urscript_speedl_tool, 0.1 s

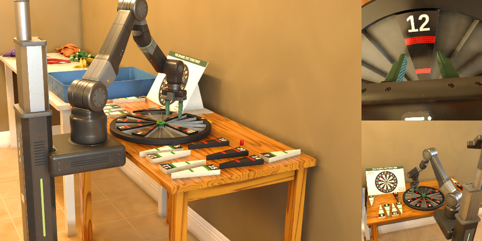R -21 657 2399, 0 100 0, 90 0 -44, 54. Base. Camera 700, 1 28 96, 100 -2 0

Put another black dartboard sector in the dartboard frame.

speedl(in_tool([0.002, 0.001, -0.040, 0.00, 0.00, 0.00]), a=5)
rq_move(129)
set_base([0.000, 0.000, 0.00])
